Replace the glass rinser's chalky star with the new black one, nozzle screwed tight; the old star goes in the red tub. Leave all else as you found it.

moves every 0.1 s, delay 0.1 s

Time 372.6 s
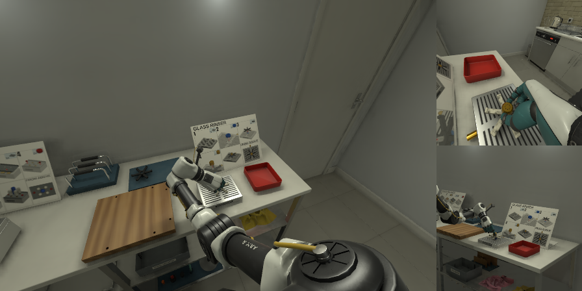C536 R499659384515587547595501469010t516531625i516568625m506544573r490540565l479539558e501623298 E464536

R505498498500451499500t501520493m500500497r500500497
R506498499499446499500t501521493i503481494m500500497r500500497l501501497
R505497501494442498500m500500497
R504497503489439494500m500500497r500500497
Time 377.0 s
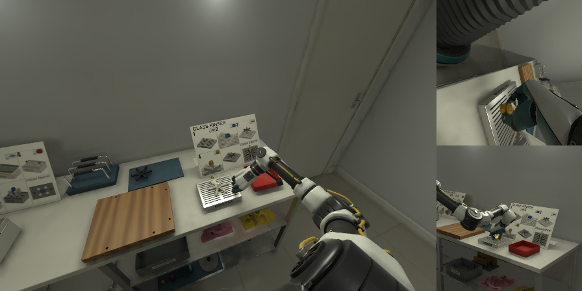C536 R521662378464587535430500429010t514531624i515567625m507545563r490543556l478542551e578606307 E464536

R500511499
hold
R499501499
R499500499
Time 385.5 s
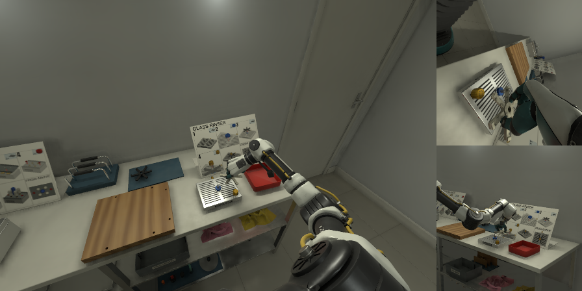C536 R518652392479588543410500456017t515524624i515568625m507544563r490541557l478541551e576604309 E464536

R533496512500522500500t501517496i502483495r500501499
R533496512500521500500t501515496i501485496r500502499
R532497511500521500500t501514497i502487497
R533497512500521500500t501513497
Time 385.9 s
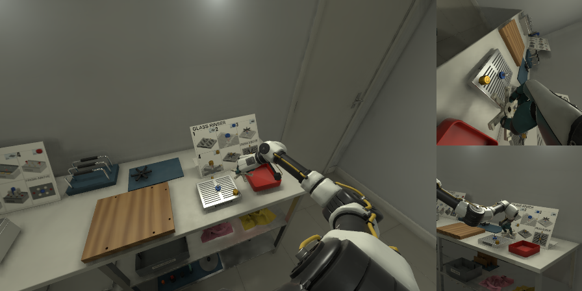C536 R532651397492588546401500484018t515523624i515568625m507545563r490543556l478542551e586596307 E464536

R533497512500522500500t501515497i502486497
R533496513500522500500
R532496513500521500500
R533496513500521499500
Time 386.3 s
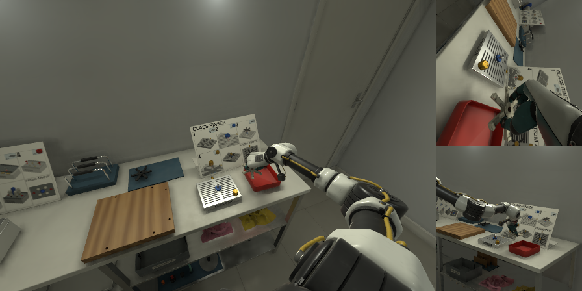C536 R544651401503589546400499509018t515523624i515569625m507545563r490543556l478542551e591590305 E464536

R532497512500521499500t501513497i502487497
R529497511500520499500
R522497508500515500500t501512497i502488497
R511497504500508500500t501512498
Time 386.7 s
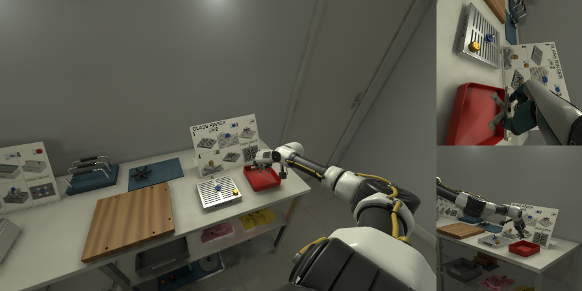C536 R557650407516589543407500536018t515523624i515569626m507545563r490543556l478542551e593585305 E464536

Rt501513498i502487497
Rt501517496i502484496
hold
hold
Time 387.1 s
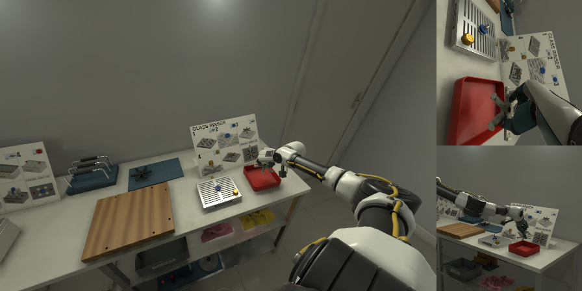C536 R560650408519589541409500542018t515523625i515568625m507545563r490543556l478542551e593585304 E464536

Rt501515497i502485497
R499499498t501514497i502486497
Ri502487497
Rt501512498i502488497
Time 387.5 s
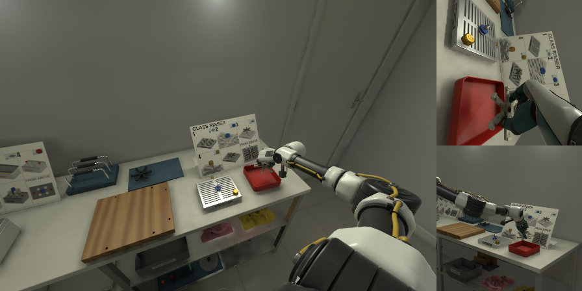C536 R560650408519589541409500542018t515523624i514569626m507545563r490543556l478542551e593585304 E464536

Rt501510498i502490498
Rt501509498i502491498
Rt501509498i501492498m500500501r500499501l500500501
R499500500499501500500i501491498
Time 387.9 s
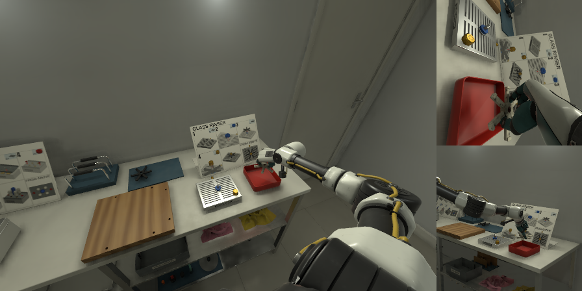C536 R560650408519589541409500542019t515523625i515569626m507545563r490543556l478542551e593586304 E464536

R500508502494502502500t501513497i501488497
R498519505489502505500t501518496i502483496
R496531504489501506500t502519496i503482495m500500499r500501499
R494539502l500500499
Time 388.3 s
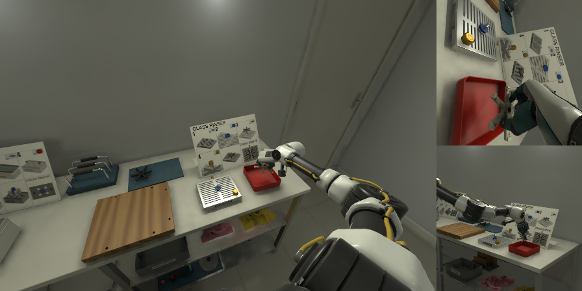C536 R560654409518592535410501544018t515523624i515569625m507545564r490542557l478542552e588593306 E464536

R497539500498500501500t502517496i503483495
R498534499t501516497i502484496
R499525498t501515496i501485496
R500517498t501515497i501486497
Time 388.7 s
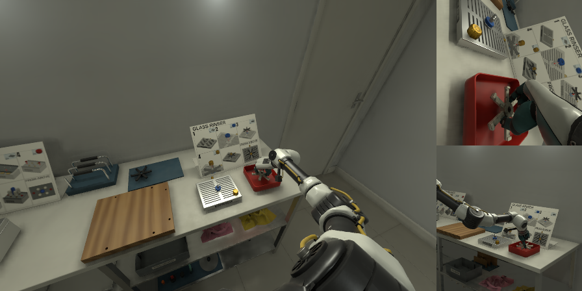C536 R559670409514595529410500544018t515523625i515568625m507545563r490543556l478542551e575606309 E464536

R500507498t501514497i502487497
R500501499t501513497
Rt501512497i502488497
Rt501511498i501489498
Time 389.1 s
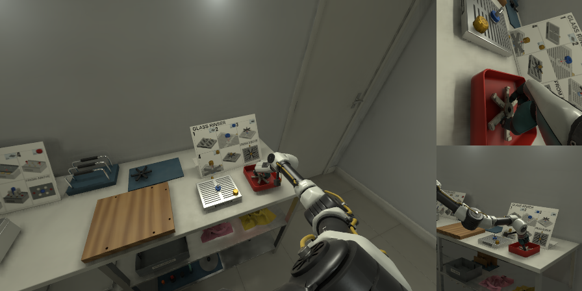C536 R559674410514594530410500544018t514523624i515569626m507545563r490543556l478542551e574607309 E464536

R499500498t501512498
Rt501507499i501494499
R500500498499501500500t500501500i500499500
R500500498499502500500t500498500i500502500
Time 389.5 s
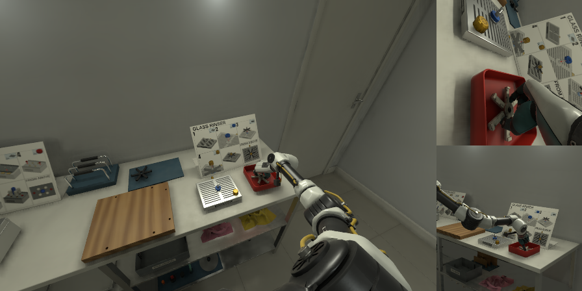C536 R559674410514595529410500544019t514522625i514569626m507545563r490543556l478542551e574607310 E464536

Rt500496500i500504500
R499499498t501491500i501510500m500499502r500499502l500499501
R499499499500501500500t501489500i501514500m500499506r500497503l501499504
R499495499500500500500t501489500i501514500m500498507r500496505l501497504
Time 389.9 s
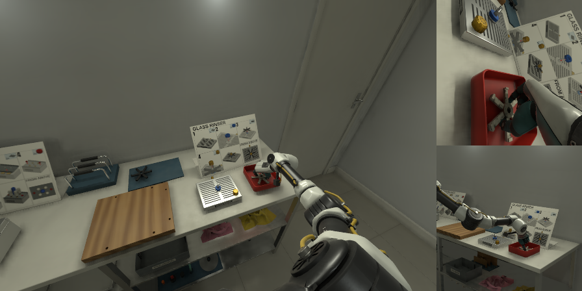C536 R559674409514595529411500545027t514517625i515574625m507544564r490543557l478541551e574607309 E464536

R499488499500499500500t501493499i501510499m499499507r500499506l501499505
R499477499t501499500i500503500m499500506r500500505
R499465498500499500500t500503500i499497500r500500503l500500503
R495457498t500504500i499495500r500500502
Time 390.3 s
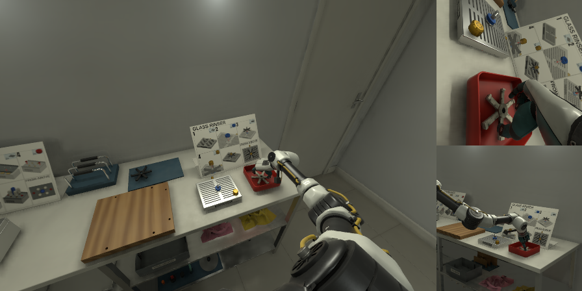C536 R559667409514595529411500545039t515510624i515585625m506543573r490540564l478540557e578603308 E464536

R486452498501501499500t500503500i500496500r500500502l500500502
R471456498502502498500
R456468498503504497500
R445480498504505497500t500501500r500500501l501500501
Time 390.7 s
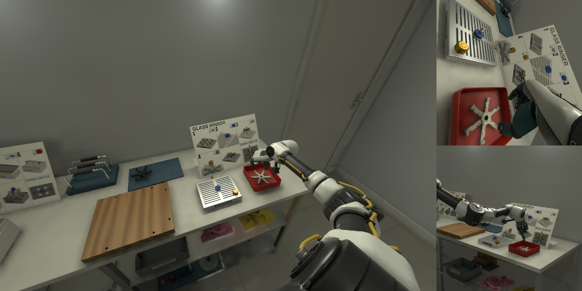C536 R552652409516594530411501546034t515513624i515581625m506543574r490540565l478539559e583598308 E464536

R440485499505506498500
R439485499505505498500
R440485498505505497500
R443485498505505497500
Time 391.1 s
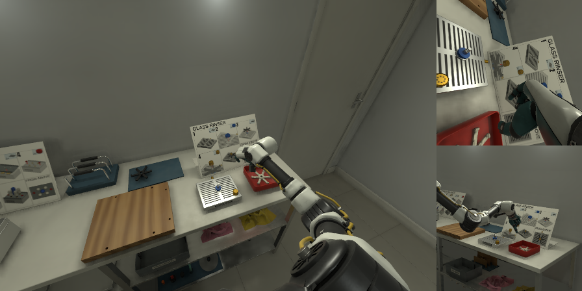C536 R527646409522591535415500553033t515513624i515581625m506543574r490540566l479539560e566614308 E464536

R448486498504505497500
R454488498504504497500
R462490498503503497500
R474493498502502498500
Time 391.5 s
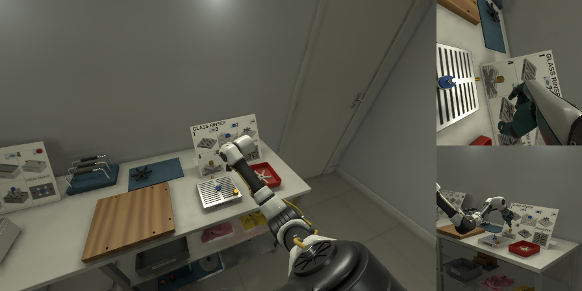C536 R510642409528588538418501558033t515513624i515581625m506543574r490540566l479539560e546622308 E464536

R486495499
hold
R500498499501500500500
hold
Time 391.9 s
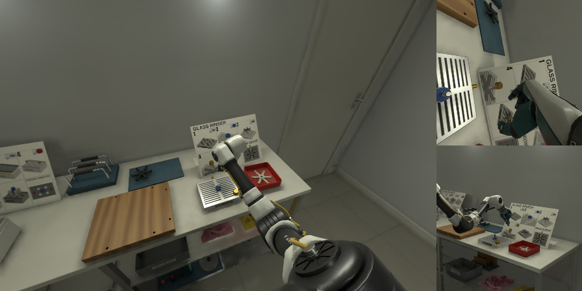C536 R506641409529588538419501558033t515513624i515581625m506543574r490540566l479539560e541623309 E464536

R500498498
hold
B503502508
B508506523
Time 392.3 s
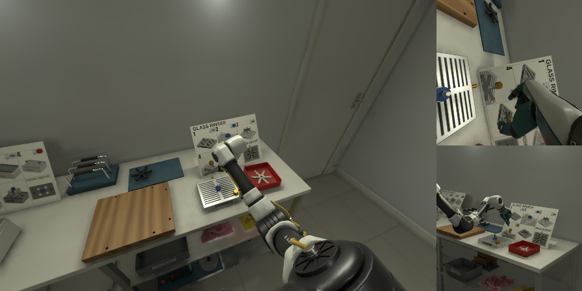C536 R506641409529588539419500558033t515513624i515581625m506543574r490540566l479539560e541623308 E464536

B514511540
B520515554
B524519564
B525520569
